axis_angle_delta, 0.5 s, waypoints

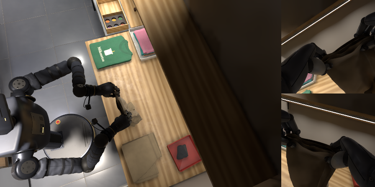R 622 -58 1144, 35 54 -77, 86 14 49, 0, tips 14 44 122, 22 56 125, 3 57 125, -12 51 121, -27 53 109. L 597 58 1156, 49 -14 -86, -87 -7 -48, 0, tips 17 -42 123, 20 -58 126, 3 -53 125, -13 -49 122, -27 -51 109. Base. Camera 594 -261 2136, 15 29 -95, 97 -25 7

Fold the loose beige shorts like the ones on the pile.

right position: 0.0 0.0 5.0; rotation: 0.88 0.47 -0.06 0.2; thumb: 0.7 3.4 -2.1; index: -0.3 -2.2 -1.0; middle: 0.1 -1.2 -0.5; ring: 0.0 0.0 0.0; little: 0.0 0.0 0.0
left position: 0.0 0.0 5.0; rotation: -0.18 -0.88 0.43 0.2; thumb: 0.4 -3.6 -2.2; index: -0.1 2.5 -1.2; middle: 0.2 0.9 -0.5; ring: 0.0 0.0 0.0; little: -0.1 -0.2 0.0
base: 0.0 0.0 0.0
